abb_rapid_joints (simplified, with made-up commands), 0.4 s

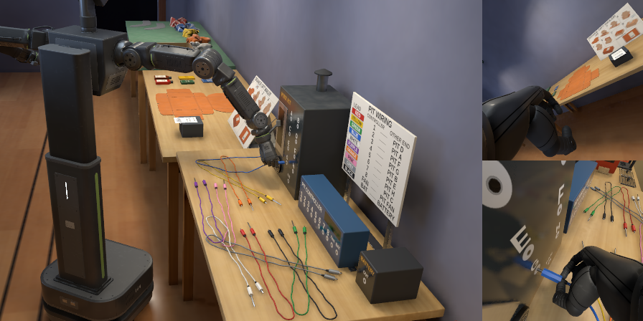R joints 5 98 -81 61 -58 18 -61, 149 -801 99, 52 -15 -84, -76 -53 -38, 1, tips 14 29 90, 15 48 91, 6 38 52, -9 36 47, -18 35 43. L joints 75 128 -105 131 143 -19 -74, 299 403 247, 32 -14 -94, -85 40 -35, 13, tips 14 -21 91, 14 -58 91, 5 -37 62, -9 -34 56, -18 -33 50. Torso joints 836. Base. Camera -1697 -1346 994, 85 32 -42, 38 -92 5
T_ROB_R: MoveAbsJ [4.9,97.8,-81.5,61.4,-58.0,17.8,-60.8], v10, fine, tool0;
T_ROB_R: g_MoveTo 0.9;
T_ROB_R: Set_thumb [13.8,29.3,90.1];
T_ROB_R: Set_index [15.5,47.6,91.4];
T_ROB_R: Set_middle [5.6,38.0,52.5];
T_ROB_R: Set_ring [-8.9,35.6,47.4];
T_ROB_R: Set_little [-18.3,34.8,42.6];
T_ROB_L: MoveAbsJ [75.4,128.2,-104.9,131.2,142.5,-19.2,-74.1], v10, fine, tool0;
T_ROB_L: g_MoveTo 13.2;
T_ROB_L: Set_thumb [14.3,-21.4,90.5];
T_ROB_L: Set_index [14.2,-57.6,91.4];
T_ROB_L: Set_middle [5.4,-36.8,62.2];
T_ROB_L: Set_ring [-8.6,-33.7,55.6];
T_ROB_L: Set_little [-18.0,-33.2,50.2];
Set_torso [835.8];
Set_base [0.0,0.0,0.0];

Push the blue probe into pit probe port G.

T_ROB_R: MoveAbsJ [26.9,93.1,-108.8,47.1,6.7,29.1,-117.0], v300, fine, tool0;
T_ROB_R: g_MoveTo 0.0;
T_ROB_R: Set_thumb [16.2,44.1,81.5];
T_ROB_R: Set_index [18.6,32.4,81.2];
T_ROB_R: Set_middle [5.6,38.1,52.3];
T_ROB_R: Set_ring [-8.6,35.4,47.2];
T_ROB_R: Set_little [-17.8,34.0,43.2];
T_ROB_L: MoveAbsJ [75.3,128.1,-104.8,131.3,142.5,-19.0,-73.9], v10, fine, tool0;
T_ROB_L: g_MoveTo 13.3;
T_ROB_L: Set_thumb [13.9,-21.1,90.5];
T_ROB_L: Set_index [14.1,-57.5,91.4];
T_ROB_L: Set_middle [5.4,-37.0,61.9];
T_ROB_L: Set_ring [-8.7,-33.6,54.8];
T_ROB_L: Set_little [-17.5,-32.6,49.3];
Set_base [0.2,-0.1,0.0];
